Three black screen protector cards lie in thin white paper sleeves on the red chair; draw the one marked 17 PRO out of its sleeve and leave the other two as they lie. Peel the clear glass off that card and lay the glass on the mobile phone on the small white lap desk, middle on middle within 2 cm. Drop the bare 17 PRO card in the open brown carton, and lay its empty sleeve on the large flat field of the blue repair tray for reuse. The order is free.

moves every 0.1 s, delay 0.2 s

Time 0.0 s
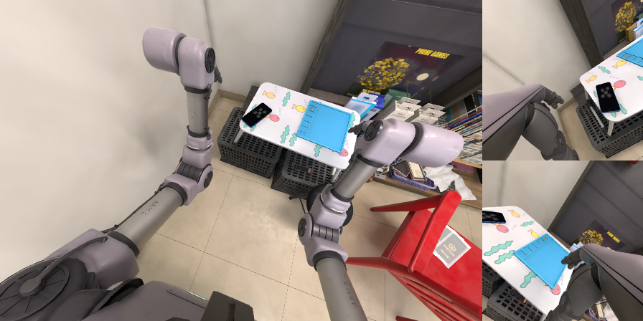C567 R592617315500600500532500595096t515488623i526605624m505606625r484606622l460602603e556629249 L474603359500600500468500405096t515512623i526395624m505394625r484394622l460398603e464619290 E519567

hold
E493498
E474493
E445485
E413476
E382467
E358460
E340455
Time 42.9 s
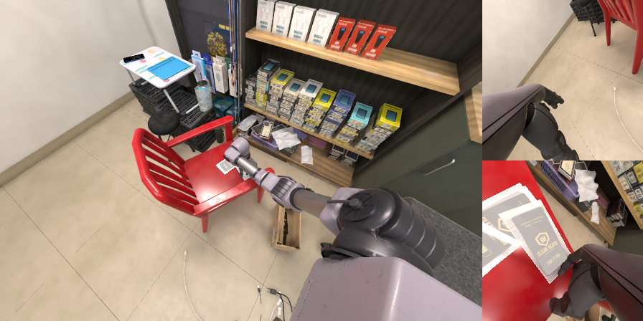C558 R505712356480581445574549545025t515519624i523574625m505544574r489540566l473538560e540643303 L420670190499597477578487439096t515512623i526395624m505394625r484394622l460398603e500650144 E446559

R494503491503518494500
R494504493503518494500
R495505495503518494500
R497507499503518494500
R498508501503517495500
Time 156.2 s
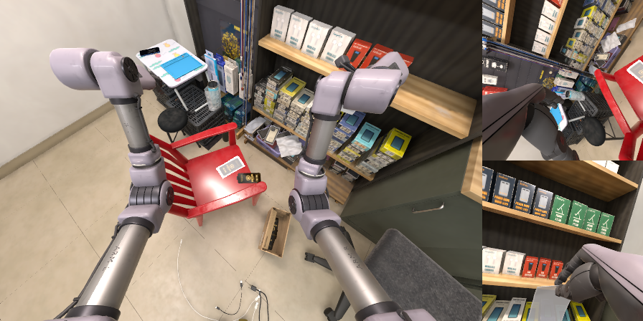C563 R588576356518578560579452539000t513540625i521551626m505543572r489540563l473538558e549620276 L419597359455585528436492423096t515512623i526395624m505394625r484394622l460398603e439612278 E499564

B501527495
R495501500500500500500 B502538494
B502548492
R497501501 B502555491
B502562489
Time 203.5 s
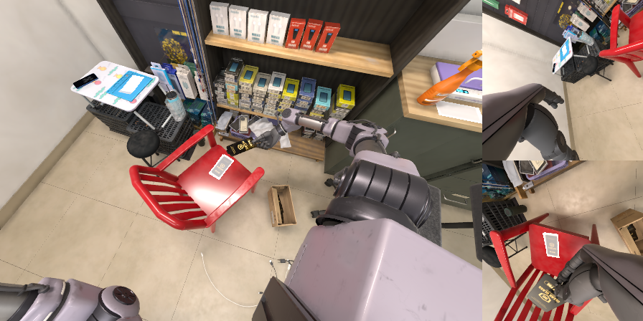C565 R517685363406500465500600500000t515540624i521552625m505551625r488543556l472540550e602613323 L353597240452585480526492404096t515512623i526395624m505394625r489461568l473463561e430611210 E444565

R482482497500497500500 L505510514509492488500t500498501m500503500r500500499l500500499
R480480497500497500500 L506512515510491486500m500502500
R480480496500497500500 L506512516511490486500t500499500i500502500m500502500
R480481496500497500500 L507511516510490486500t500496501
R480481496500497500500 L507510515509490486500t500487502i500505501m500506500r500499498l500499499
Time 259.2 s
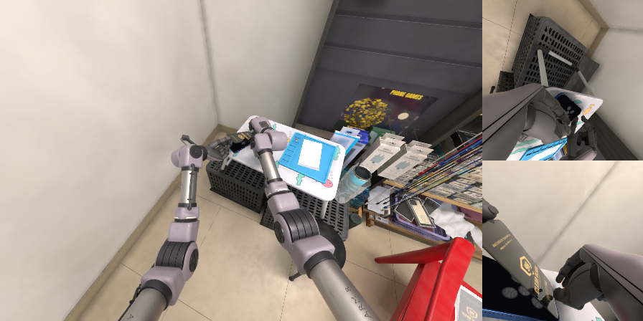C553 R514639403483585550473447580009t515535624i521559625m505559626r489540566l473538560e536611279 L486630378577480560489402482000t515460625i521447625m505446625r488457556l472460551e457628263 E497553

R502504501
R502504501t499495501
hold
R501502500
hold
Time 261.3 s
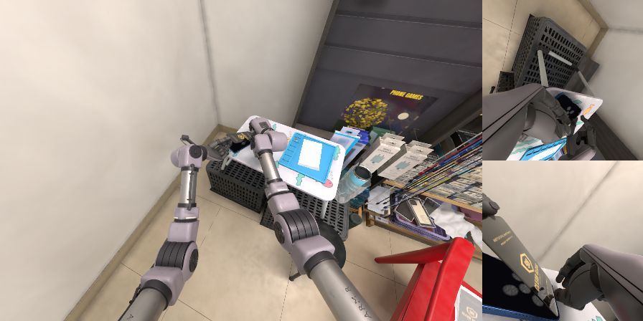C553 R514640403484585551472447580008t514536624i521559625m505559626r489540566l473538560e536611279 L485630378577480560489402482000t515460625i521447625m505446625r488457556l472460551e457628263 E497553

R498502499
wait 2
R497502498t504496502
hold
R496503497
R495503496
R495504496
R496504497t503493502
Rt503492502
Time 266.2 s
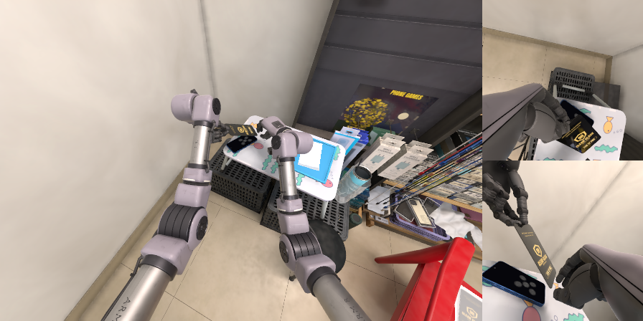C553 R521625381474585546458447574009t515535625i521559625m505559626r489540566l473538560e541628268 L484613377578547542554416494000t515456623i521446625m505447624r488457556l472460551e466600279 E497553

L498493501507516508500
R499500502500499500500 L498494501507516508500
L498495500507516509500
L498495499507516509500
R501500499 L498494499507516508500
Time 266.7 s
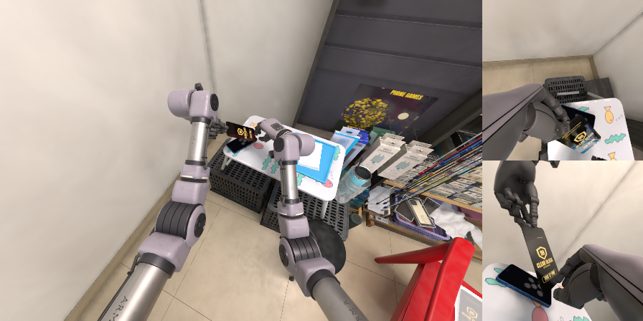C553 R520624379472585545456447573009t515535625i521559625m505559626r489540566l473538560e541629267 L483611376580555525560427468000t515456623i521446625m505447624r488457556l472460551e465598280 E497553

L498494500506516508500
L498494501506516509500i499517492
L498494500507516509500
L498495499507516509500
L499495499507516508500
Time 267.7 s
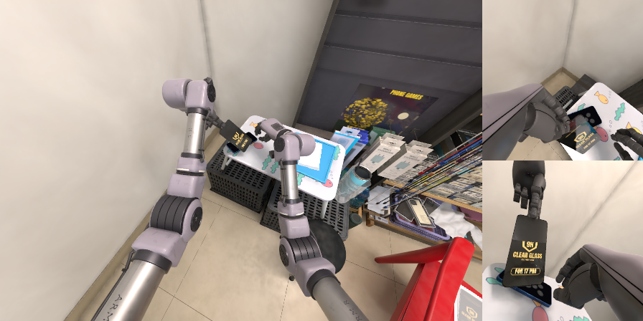C553 R520624379472585545456447573009t515535625i521559625m505559626r489540566l473538560e541629267 L481606375565576497545458421000t515456623i521446625m505447624r488457556l472460551e464593281 E497553

L499494499507516508500
L499494499507516508500
L499494499507516509500
L500495498507516509500
L500495498506516509500
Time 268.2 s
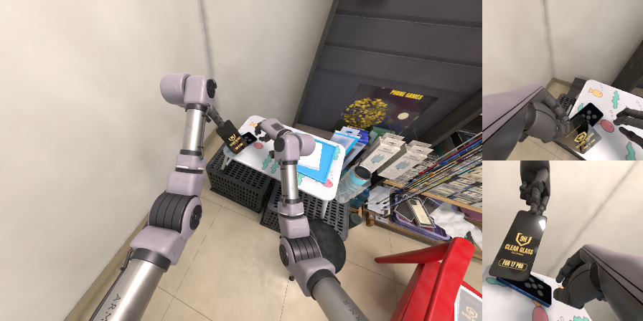C553 R520624379472585545456447573009t515535625i521559625m505559626r489540566l473538560e541629267 L480603374551586491526474407000t515456623i521446625m505447624r488457556l472460551e464591282 E497553

R500500500 L500495498506516508500
L499494499506516508500
L499494499507516508500
L499495499507516508500
L500495498507516509500
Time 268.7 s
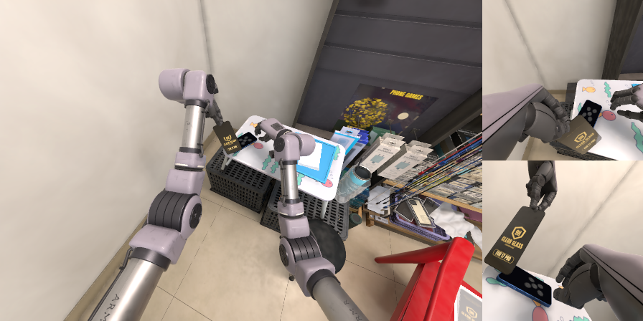C553 R520624379472585545456447573009t515535625i521559625m505559626r489540566l473538560e541629267 L479601373534593489501487401000t515456623i521446625m505447624r488457556l472460551e464589282 E497553

L500495498507516509500
L500495498506516508500
L499495498506516508500
L499494497507516509500
L499495497507516509500
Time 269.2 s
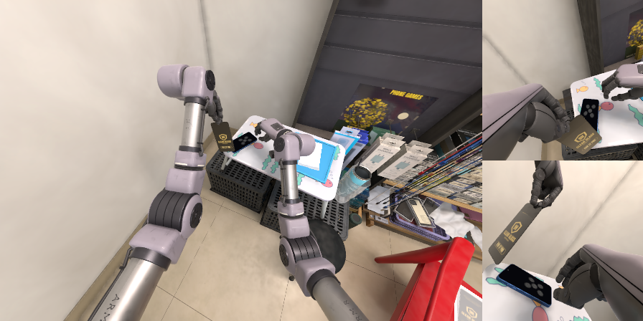C553 R520624379472585545456447573009t515535625i521559625m505559626r489540566l473538560e541629268 L478598372516598493473497404000t515456623i521446625m505447624r488457556l472460551e465589282 E497553

L500496497506516508500
L500496498506516508500
L500497499504510505500
Lt504473486i499518492
hold
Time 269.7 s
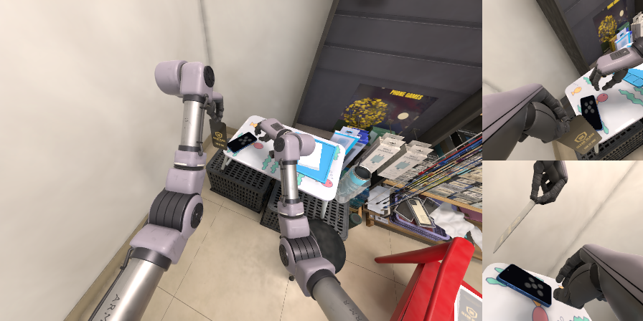C553 R520624379472585545456447573009t515535625i521559625m505559626r489540566l473538560e541629267 L477596372501600501450502414000t515456623i521446625m505447624r488457556l472460551e465589282 E497553

L500500500500500500500
hold
B500500499
B500500489
B500500472
B500500454
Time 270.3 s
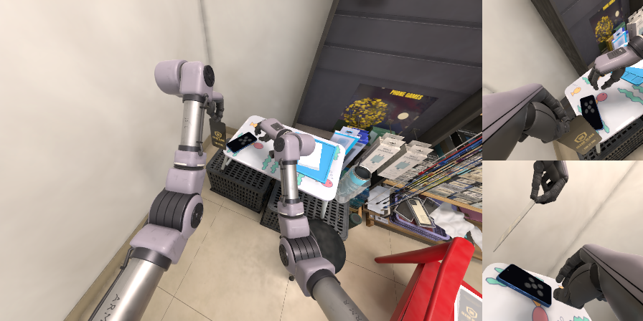C553 R520624379472585545456447573009t515535625i521559625m505559626r489540566l473538560e542629267 L477596372501600502450502414000t515456623i521446625m505447624r488457556l472460551e466589283 E497553

B500500444
B500500441
B500500452
B500500467
B500500487
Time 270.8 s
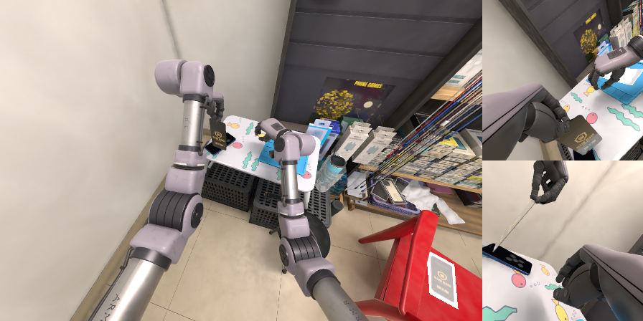C553 R520624379472585545456447573009t515535625i521559625m505559626r489540566l473538560e541629267 L477596372501600501450502414000t515456623i521446625m505447624r488457556l472460551e465589282 E497553

hold
hold
hold
hold
hold
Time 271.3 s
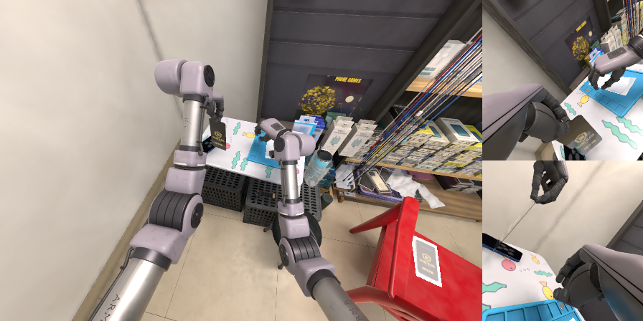C553 R520624379472585545456447573009t515535625i521559625m505559626r489540566l473538560e541629267 L477596372501600502450502414000t515456623i521446625m505447624r488457556l472460551e465589282 E497553

hold
hold
L499507500
L500515500
L501520500t505474487i498519491
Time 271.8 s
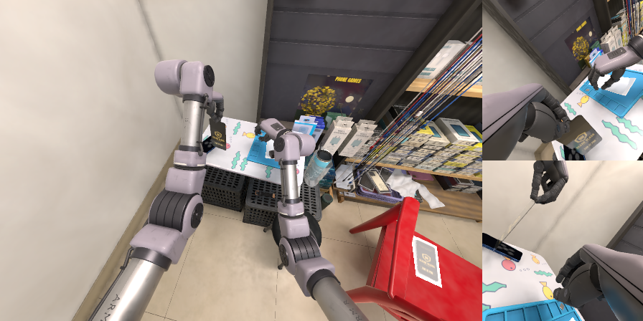C553 R520624379472585545456447573009t515535625i521559625m505559626r489540566l473538560e541629267 L477596372501600502450502414000t515456623i521446625m505447624r488457556l472460551e465589282 E497553

L501517500
L500513500
L500509500
L500505500
hold
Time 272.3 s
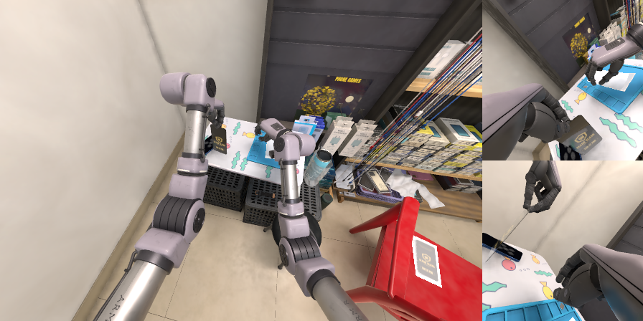C553 R520624379472585545456447573009t515535625i521559625m505559626r489540566l473538560e541629268 L477604372501600501450502414000t515456624i521446625m505447624r488457556l472460551e466594281 E497553

hold
hold
L500501500
L500502500
L500504500
L500504500
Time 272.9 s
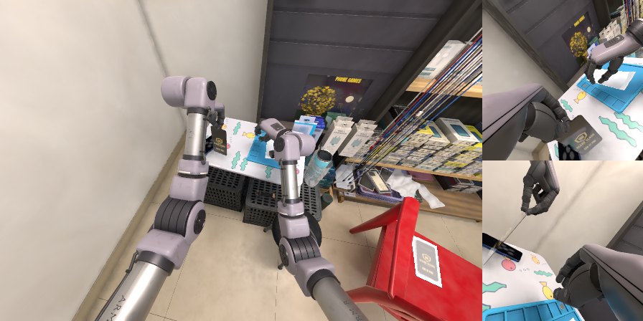C553 R520624379472585545456447573009t515535625i521559625m505559626r489540566l473538560e541629267 L477606372501600502450502414000t515456624i521446625m505447624r488457556l472460551e466595280 E497553

L500504500
L500503500
L500504500
L500504500
L500500500
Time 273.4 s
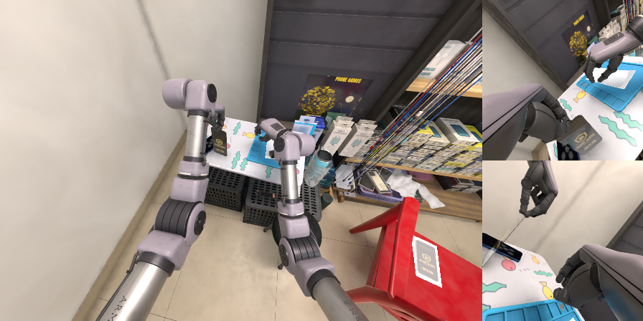C553 R520624379472585545456447573009t515535625i521559625m505559626r489540566l473538560e541629267 L477607372501600502450502414000t515456624i521446625m505447624r488457556l472460551e466596280 E497553

hold
L500500499
L500500499
hold
hold
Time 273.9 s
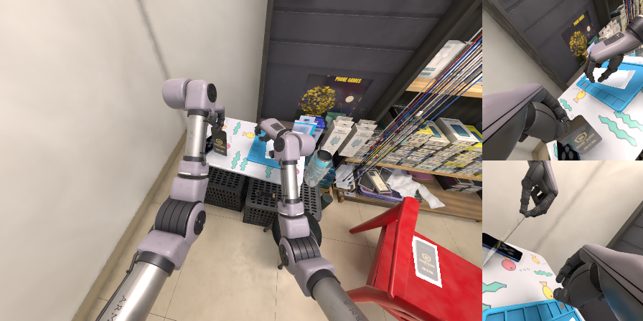C553 R520624379472585545456447573009t515535625i521559625m505559626r489540566l473538560e541629267 L477607372501600502450502414000t515456624i521446625m505447624r488457556l472460551e466596280 E497553

L500501500
L500502500
hold
L500503499t504475487
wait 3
L500503499
L500504499
L500505499
hold
L501505498
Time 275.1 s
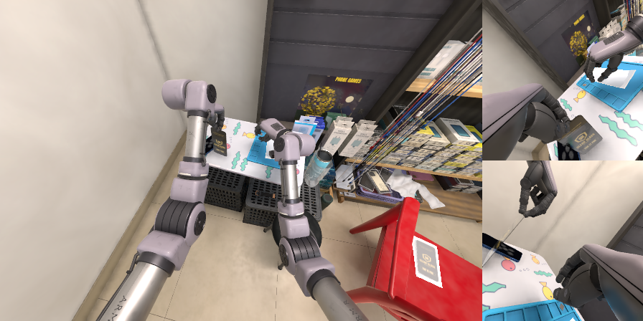C553 R520624379472585545456447573009t515535625i521559625m505559626r489540566l473538560e541629267 L477607372501600502450502414000t515456623i521446625m505448624r488457556l472460551e466596280 E497553

hold
hold
L501506498
hold
L501507498
L501508498
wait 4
L502509497
hold
L502510497
hold
hold
hold
L502511496
L502511495
L502512495t504475488i498519490
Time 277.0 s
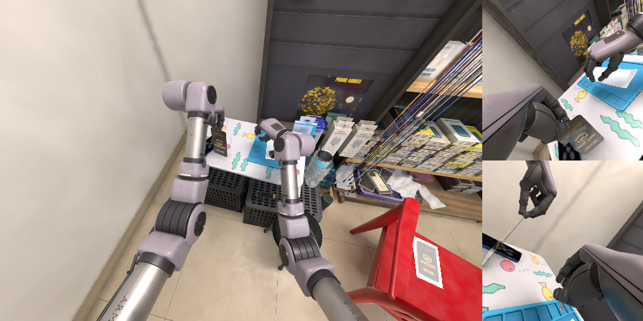C553 R520624379472585545456447573009t515535625i521559625m505559626r489540566l473538560e541629267 L477608372501600503450503414000t515456623i521447625m505448624r488457556l472460551e466597279 E497553

hold
Lt505471485i499515493
hold
L502512495
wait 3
L503513495
L503514495
hold
L503515494
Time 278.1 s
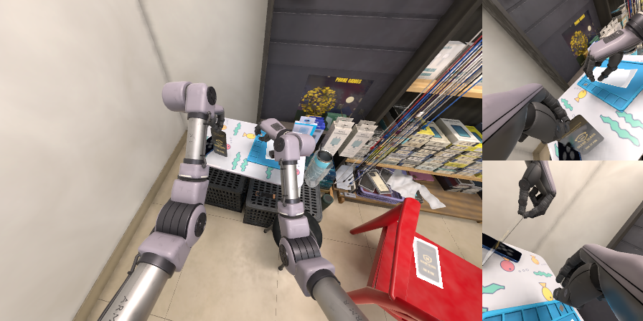C553 R520624379472585545456447573009t515535625i521559625m505559626r489540566l473538560e541629267 L476608372501600503450503414000t515456623i521446625m505448624r488457556l472460551e466598279 E497553

L503515494
hold
hold
L503516494
hold
L503517494
L503518493
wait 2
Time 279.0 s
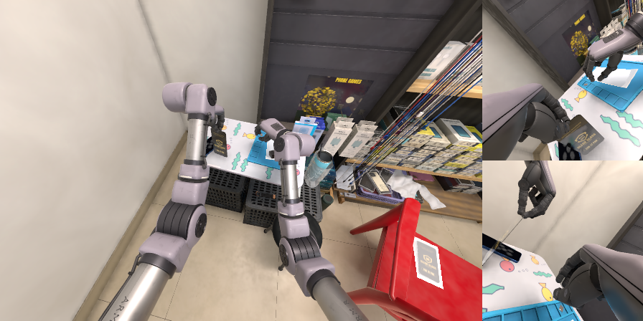C553 R520624379472585545456447573009t515535625i521559625m505559626r489540566l473538560e541629267 L477608372501600504450504414000t514456623i521446625m505447624r488457556l472460551e466598279 E497553

hold
hold
L504519493
hold
L504520493
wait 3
L503520492
L504521492
L504522492
hold
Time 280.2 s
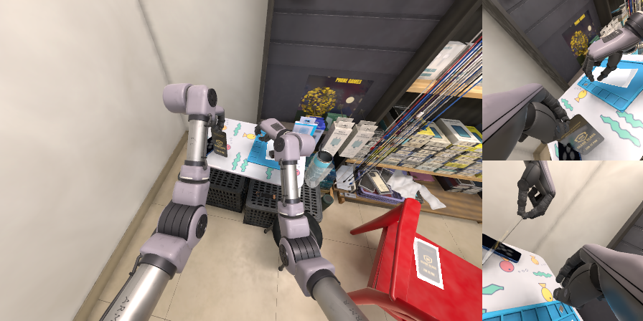C553 R520624379472585545456447573009t515535625i521559625m505559626r489540566l473538560e541629267 L477609371501600504450504414000t514455623i521446625m505447624r488457556l472460551e467599278 E497553

L503516493
hold
hold
hold
hold
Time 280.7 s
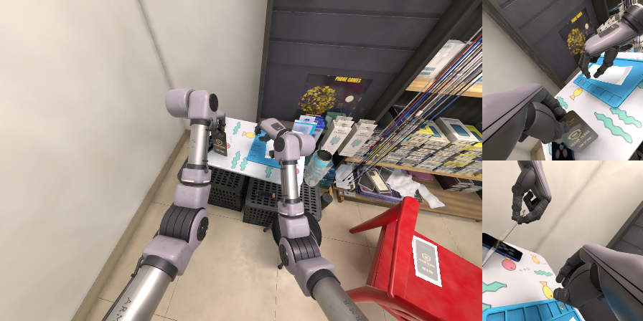C553 R520624379472585545456447573009t515535625i521559625m505559626r489540566l473538560e541629267 L477613370501600502450502414000t515455623i521446625m505447625r488457556l472460551e467601278 E497553

hold
Lt504472485
Rt500496501i501507502m500497497
Rt500481503i502520504m500487485
Rt501471502i503530503m500483466
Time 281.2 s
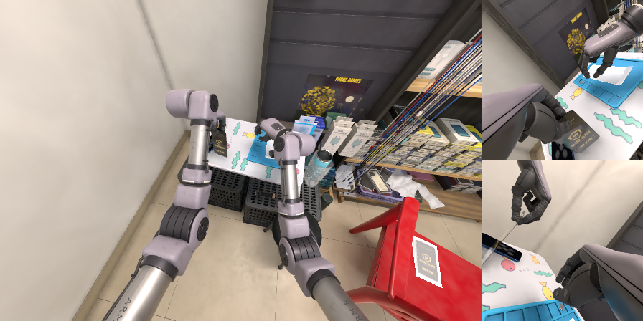C553 R520624379472585545456447573010t515534625i522560626m505558625r489540566l473538560e541629267 L478613370501600502450502414000t515455623i521445625m505447625r488457556l472460551e467601278 E497553

Rt501466498i503530499m500489458
Rt500471495i502521497m500499468
Ri502514497
Ri501511497
hold
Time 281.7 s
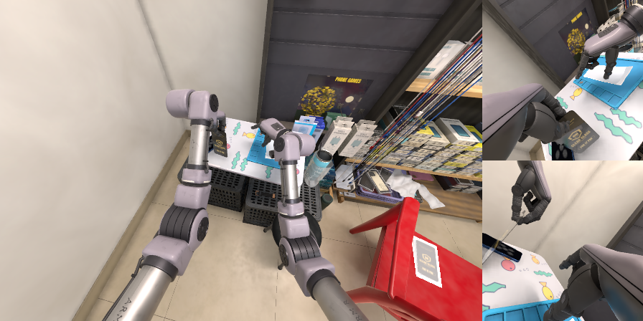C553 R520624379472585545456447573061t515494624i525597627m505543577r489540566l473538560e541629267 L478613370502600502450502414000t515455623i521445625m505447625r488457556l472460551e467601278 E497553

Rm500500499
Rt500503501i500499500 Lt503473486
Rt500510501i499496501
Rt500513501i499493501
Rt500513499i499491501
Rt500511493i499490500
